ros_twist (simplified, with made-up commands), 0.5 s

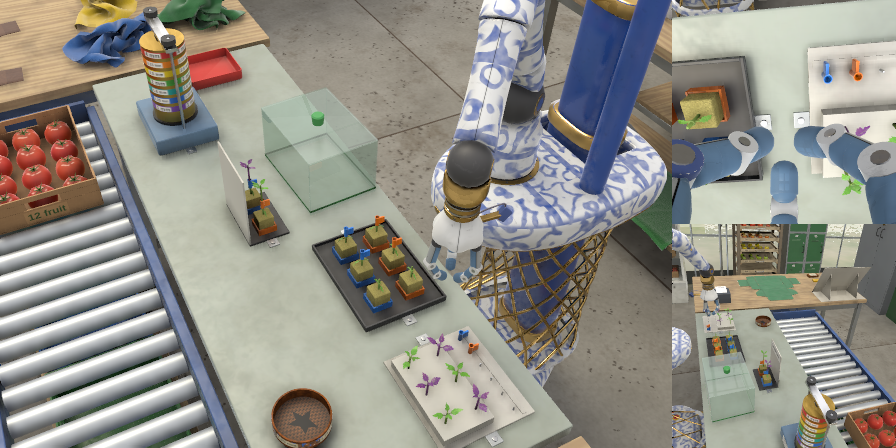R 345 234 154, 0 0 -100, 57 82 0, 16, tips 0 -16 146, 14 8 147, -13 8 146. Base. Camera 909 907 1105, -32 -64 -70, -90 44 0

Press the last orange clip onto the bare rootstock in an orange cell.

twist: {linear: {x: -0.014, y: 0.147, z: -0.139}, angular: {x: 0.00, y: 0.00, z: -0.10}}
gripper: {position: 0.016}
thumb: {thumb_x: 0.000, thumb_y: 0.000, thumb_z: 0.000}
index: {index_x: 0.000, index_y: 0.000, index_z: 0.000}
middle: {middle_x: 0.000, middle_y: 0.000, middle_z: 0.000}
cmd_vel: {linear: {x: 0.000, y: 0.000}, angular: {z: 0.000}}
